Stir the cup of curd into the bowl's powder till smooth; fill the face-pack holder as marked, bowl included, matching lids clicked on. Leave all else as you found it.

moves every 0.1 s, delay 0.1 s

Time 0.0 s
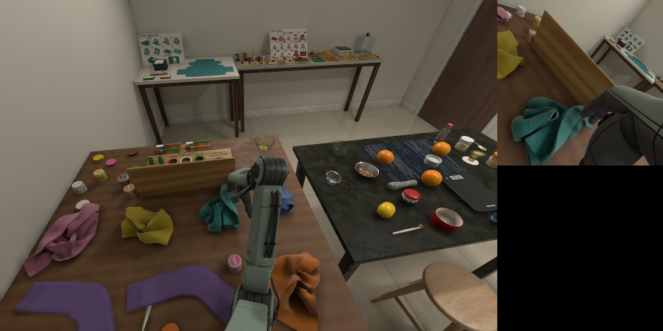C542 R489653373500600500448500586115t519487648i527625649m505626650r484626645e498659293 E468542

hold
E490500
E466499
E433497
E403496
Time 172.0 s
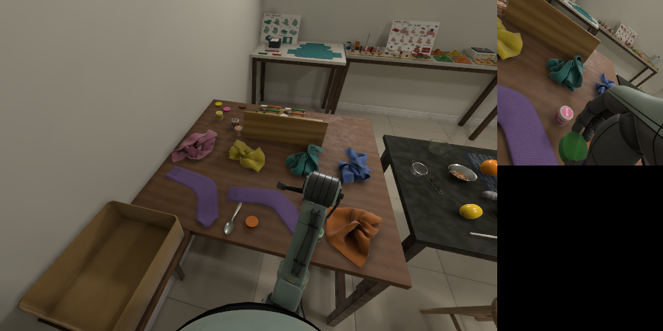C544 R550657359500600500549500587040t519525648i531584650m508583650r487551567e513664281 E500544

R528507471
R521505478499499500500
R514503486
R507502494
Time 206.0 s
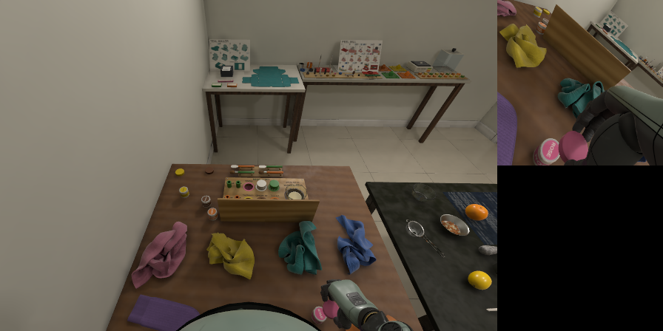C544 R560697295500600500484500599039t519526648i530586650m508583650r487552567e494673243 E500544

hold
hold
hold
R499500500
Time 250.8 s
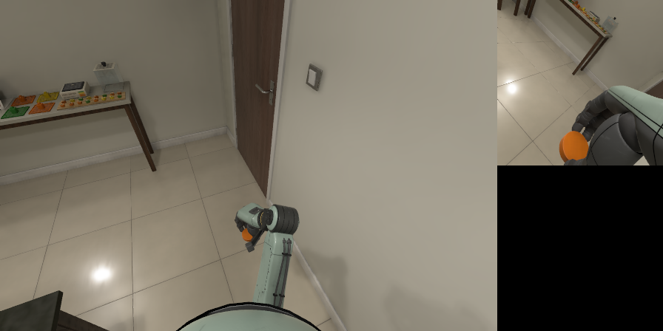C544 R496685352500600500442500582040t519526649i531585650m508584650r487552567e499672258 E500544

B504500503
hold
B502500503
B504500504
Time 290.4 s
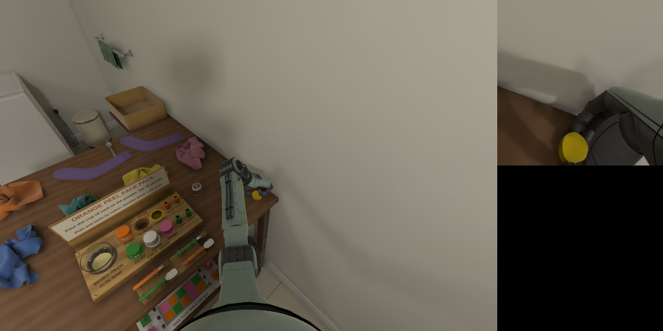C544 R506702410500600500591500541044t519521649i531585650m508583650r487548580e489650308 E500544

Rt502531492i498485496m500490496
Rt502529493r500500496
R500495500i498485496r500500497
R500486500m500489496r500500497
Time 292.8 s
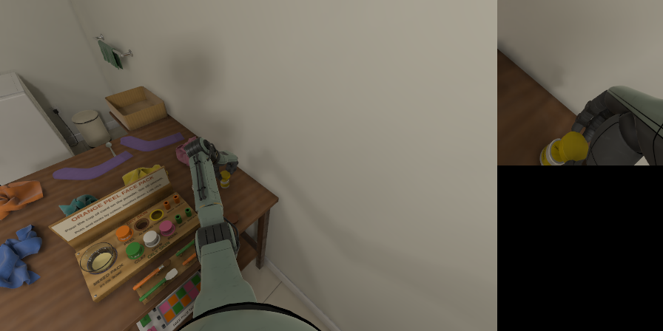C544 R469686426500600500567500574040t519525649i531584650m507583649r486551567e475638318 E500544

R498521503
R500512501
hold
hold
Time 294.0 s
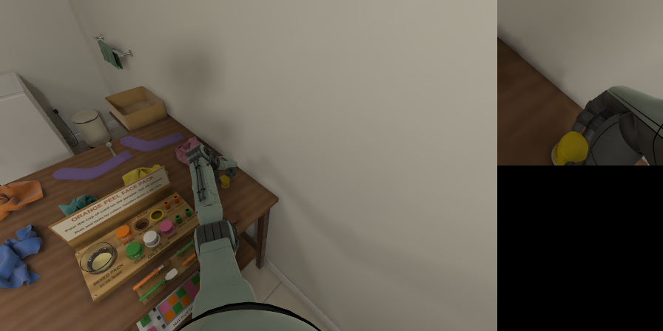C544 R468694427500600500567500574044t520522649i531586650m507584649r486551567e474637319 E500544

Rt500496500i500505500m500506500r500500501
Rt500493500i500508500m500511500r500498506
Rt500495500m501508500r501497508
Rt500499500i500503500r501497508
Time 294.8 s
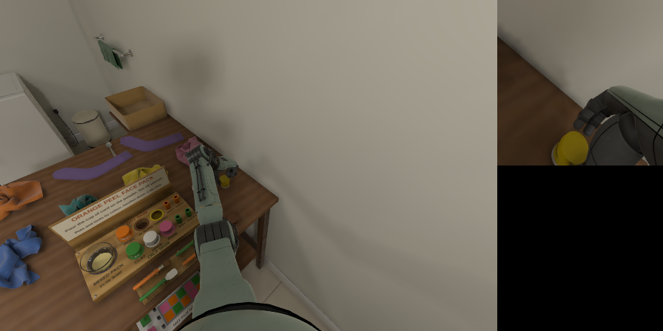C544 R468694427500600500567500574057t519518649i531594650m508594650r487548578e474637319 E500544

R498486498
R493489492
R487496486
R484500482
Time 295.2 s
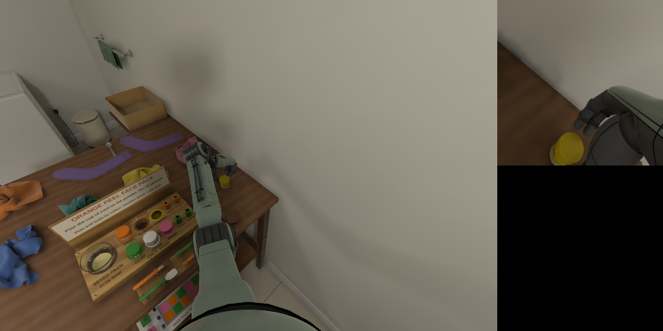C544 R466689425500600500567500574057t519518649i531594650m508594650r487548580e473638318 E500544

R487505485
R494511493
R499515499
R500517500
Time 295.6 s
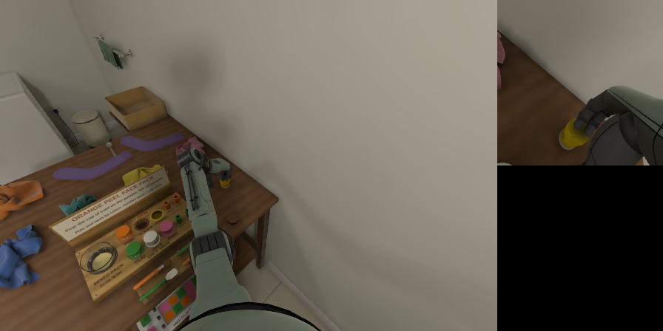C544 R462691421501600501567499574056t519518649i531593650m508593649r487548580e472642313 E500544

R500522499i500501500
R500527498i500502500m500502501
R500524498i500503501m500503502
R499516498i500504501m501504503
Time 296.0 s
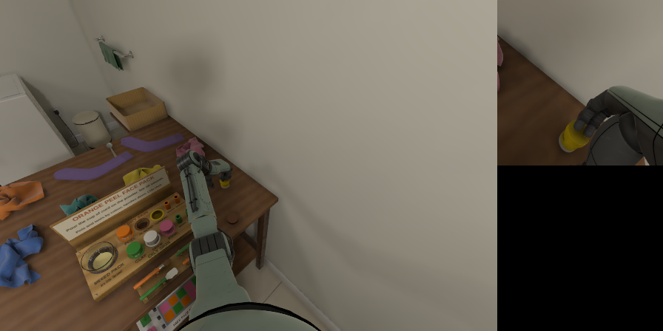C544 R461692423502600505567495574055t519518649i530591649m508592648r487548580e471643315 E500544

R500506498i500505501m501504503
R500495499m501504503
R504490503496500502500i501504501
R511491511i501500500m500501500
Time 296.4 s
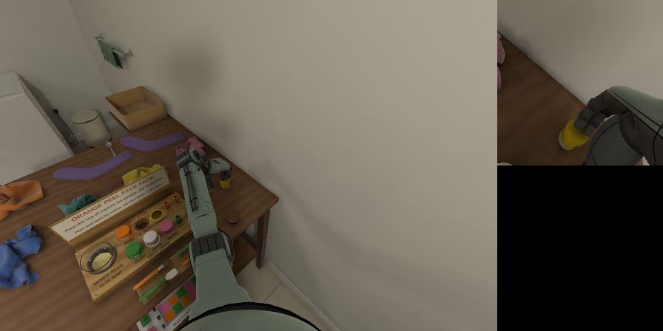C544 R462690420501600501567498574059t519518649i530596650m509596651r487548580e471642312 E500544

R515496515i500498500m500499499
R516500517m500498499
R511505514
R505513507i500499500m500499499
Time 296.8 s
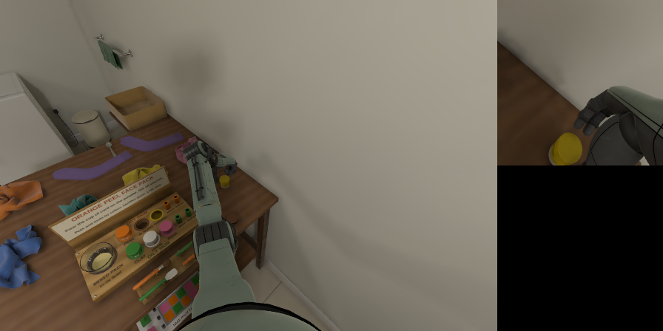C544 R467689427500600500567500574058t519518649i531595650m509595650r487548580e473637318 E500544

R501515501
R500513499
R500508499
R500504500
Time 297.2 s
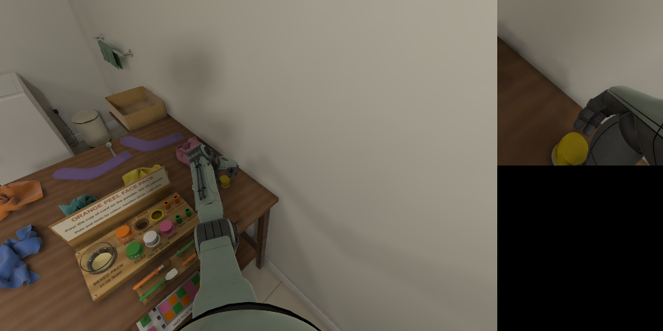C544 R468695428500600500567500574057t519518649i531594650m508594650r487548580e474636320 E500544

hold
hold
hold
Rt500503500i500496500m500497500
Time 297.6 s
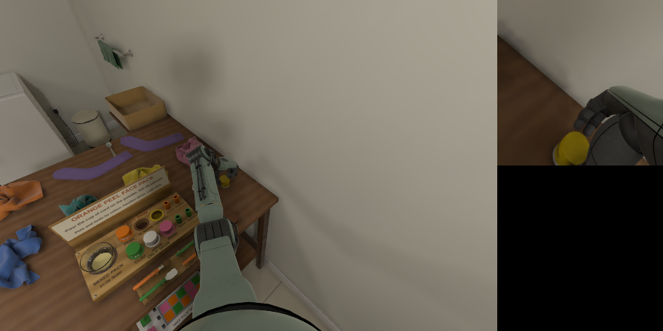C544 R468695428500600500567500574057t519518649i531594650m508594650r487548580e474636319 E500544

Rt500505500i500495500m500495500
Ri500495500
Rt500504500i500494500m500495500
Rt500504500i500494500m500495500
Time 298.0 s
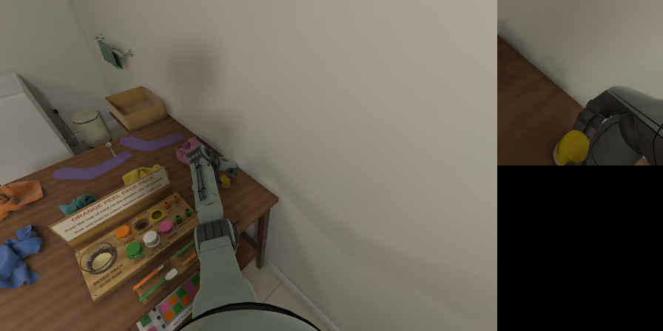C544 R468695428500600500567500574048t519522649i531589650m508589650r487548580e474636319 E500544

Rt500504500i500494500
Rt500499500i500499500m500495500
Rt500501499i500498499m499500500
Rt501512498i499494499m500496499r500500498
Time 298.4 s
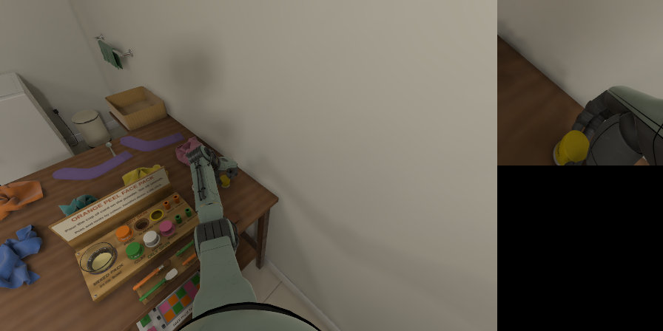C544 R468695428500600500567500574044t519522649i531586650m508585650r487548580e474636319 E500544

Rt502523496i499489498m500493498r500500496
Rt503529493i498486497m500489496
Ri498485496m499489496r500500496
R500498500t502524494r500500497
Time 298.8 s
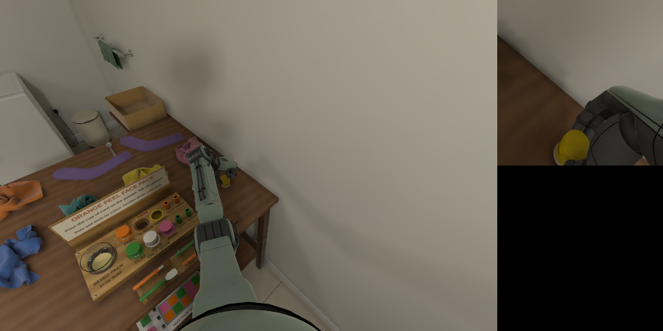C544 R468695428500600500567500574040t519526648i531585650m508584649r487548576e474636319 E500544

R500494500t501518496i499487497m500491497r500500497
R500489500m500492498r500500497
R500485499t502519496r500501497
R500484500r500501497
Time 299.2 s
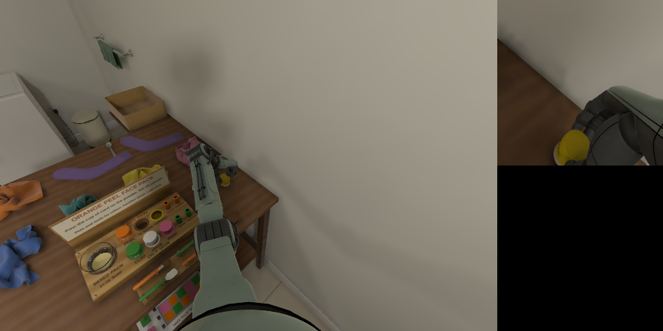C544 R468692428500600500567500574040t519525648i532585650m508584649r487548572e474636319 E500544

R500486500
R500490500t502521495i498487497m500491497r500501498
Rt502519496i498488497r500501498
hold
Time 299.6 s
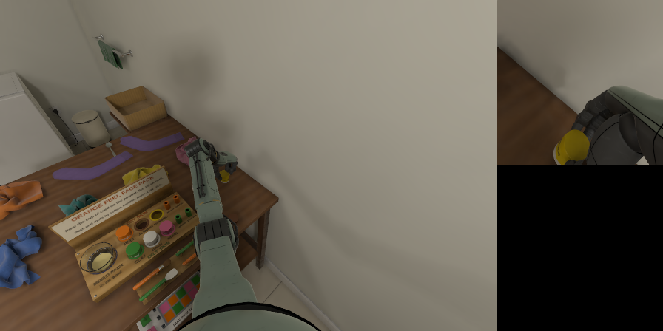C544 R468687428500600500567500574040t519526648i532585650m508584649r487550569e474636319 E500544

Rm500492498r499502499
hold
R499496499
R498489498500499500500
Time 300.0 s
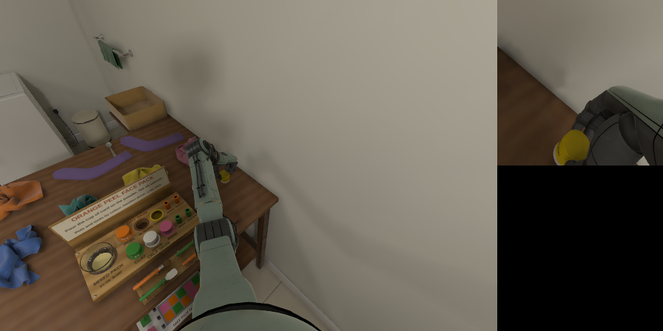C544 R468687427500600500567500574040t519525648i531585650m508584650r486552568e474636319 E500544

R492486494500497500500
R483487487500493500500
R473488481500490500500
R466489475500487500500t503521495i498487497m500491497
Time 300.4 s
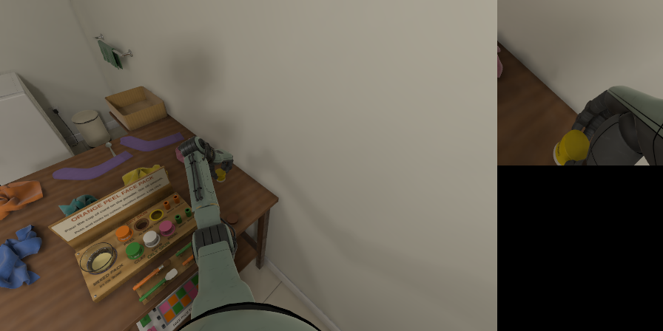C544 R463681423500600500561500579040t519525648i531585650m508584650r486552568e473639317 E500544

R461489472500485500500t503524495i498486497m500490497
R460492471499485500500t503526493i498485496m500489496
R460494471499484500500t503527493i498484496m500488496
R459498470499484500500
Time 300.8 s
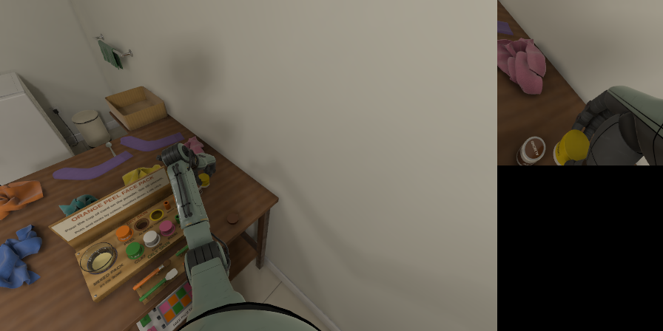C544 R445677411501600500542499591039t519526648i531585650m508584649r486552568e469646308 E500544

R459500470499484500500
R459500470499484501500
R459501471499484501500
R459503471500484500500
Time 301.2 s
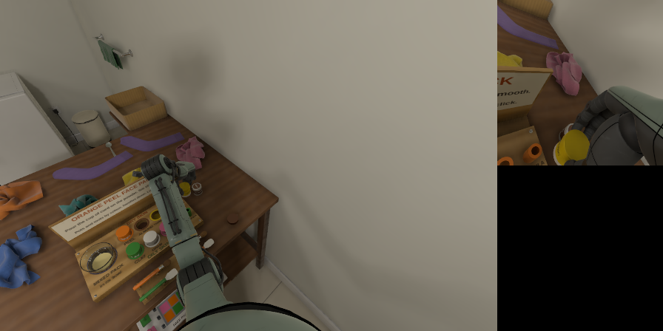C544 R427676398500600500518500598039t519526648i531585650m508583649r486552568e465651299 E500544

R461504472500485500500t503525495i498485497m500490497r500500499
R463504473499486501500t503522495i498486497m500491497
R470503478499489501500t502521495i498487497
R480502486500492501500m500492497
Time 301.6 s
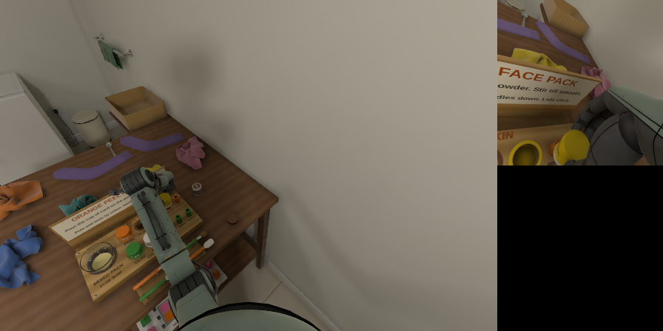C544 R410678385501600500495500600040t519525649i532584650m508584649r486552567e462655292 E500544

R489502492t502520496i498488497m500492498
R496501497499499500500
hold
hold
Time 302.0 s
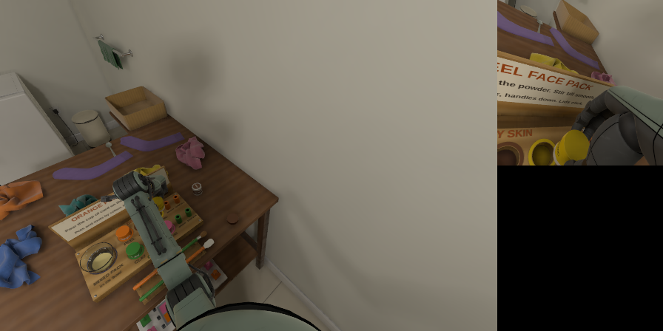C544 R405679382501600500490500599040t519525649i531584650m508584650r486552567e460655290 E500544

hold
R495506498
R489513497
R487519497
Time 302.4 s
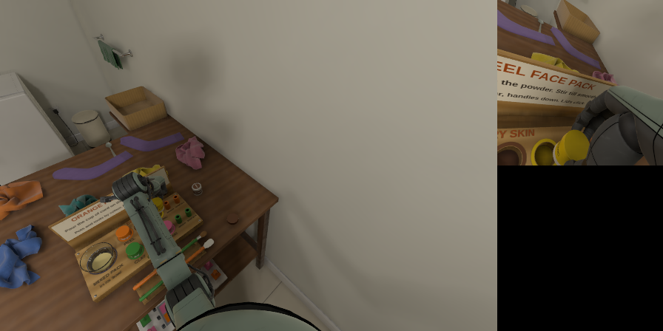C544 R404681382500600499490501600040t519525649i531584650m508584650r486552567e460655290 E500544

R489521498
R494519499t503521495i498487497
R498516499t503524495i498486497m499490497
R500514499t503522495i498487497m499491497
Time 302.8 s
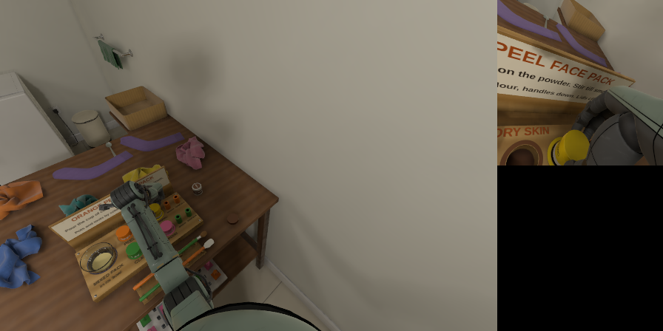C544 R400689381501600499490501600040t519525649i531584650m508584650r486552567e459655288 E500544

R500512500t502520496i498488497m500492497
R500506500
hold
hold
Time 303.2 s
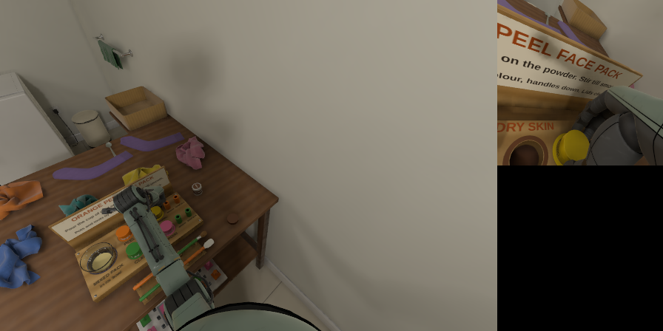C544 R400693381500600500490500600040t520525649i531584650m508583649r486552567e460656287 E500544

hold
Rt501510498i499494499m500496499
Rt500501500i500499500m500499500
Rt500499500i500501500m500501500
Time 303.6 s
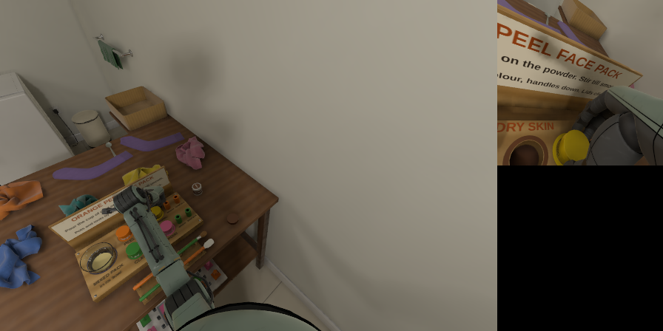C544 R400693381500600500490500600041t520524649i531584650m508583649r486552567e460656287 E500544

hold
Rt500500499i500501500m500501500
Rt500499500i500501500m500501500
Rt500496500i500506500m500506500r500500501
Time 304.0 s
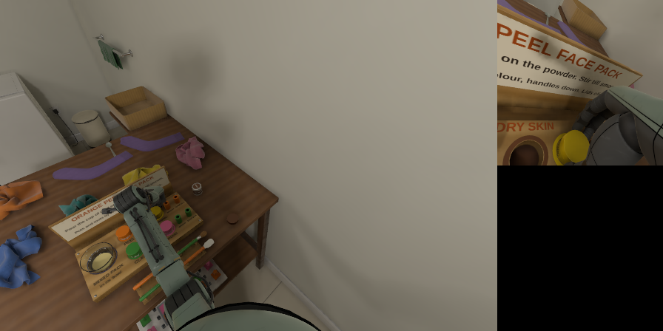C544 R400693381500600500490500600044t519522649i531586650m508585650r486552567e460656287 E500544

Rt500494500i500508500m500510500r500498506
Rt500497500i500506500m500507500
Rr500499506
Rt500501500r501499506
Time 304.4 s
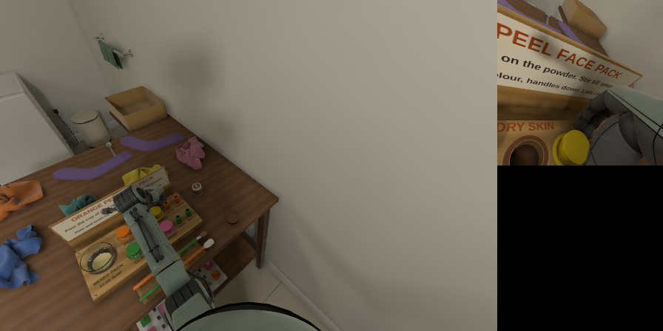C544 R400693381500600500490500600057t519518649i531593650m508594650r486550572e460656287 E500544

Rr501499506
Rt500501500
Rr500499502
hold
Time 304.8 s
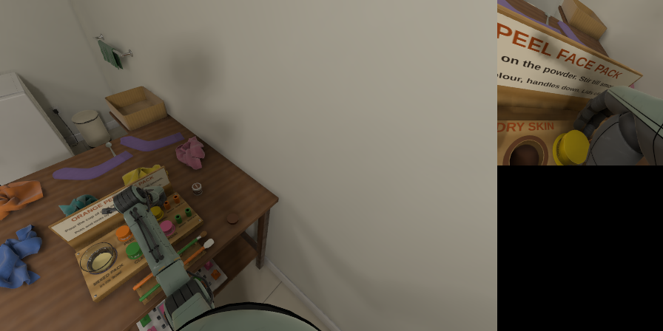C544 R400693381500600500490500600056t519519649i531594650m508594650r487549579e460656287 E500544

Rr500500501
hold
R500495500t500499500m500501500
R500486500
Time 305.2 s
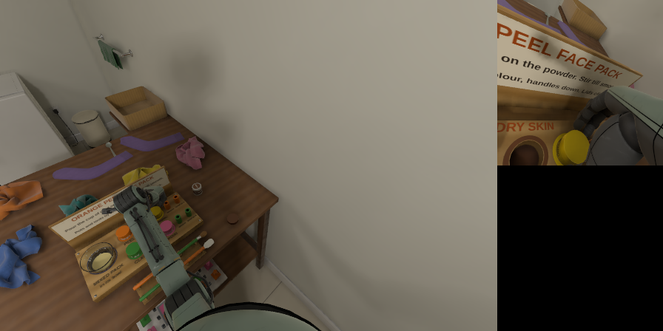C544 R400693381500600500490500600056t519519649i531594650m508594650r487549580e460656287 E500544

R502480500
R506480500500501500500
R515484499500504500500
R526490498500508500500
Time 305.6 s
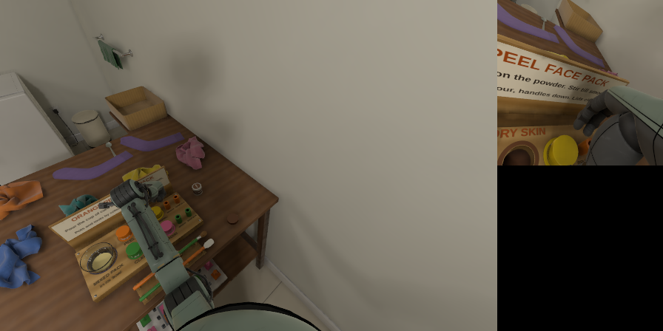C544 R402685381500600500492500600057t519518649i531594650m508594650r487549580e460656288 E500544

R538494498500511500500
R547495498500514500500
R550496496500515500500
R551497496499516499500
